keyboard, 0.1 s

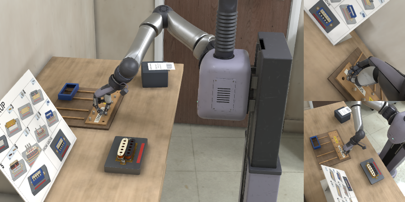R -175 899 1640, 0 100 0, -99 0 13, 1, tips 13 33 105, 20 47 106, 5 46 105, -9 34 50. Base. Camera 1809, 0 46 89, 100 -1 0

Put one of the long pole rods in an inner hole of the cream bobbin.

> d8 r10 s17 x1 ring 0 1 -1
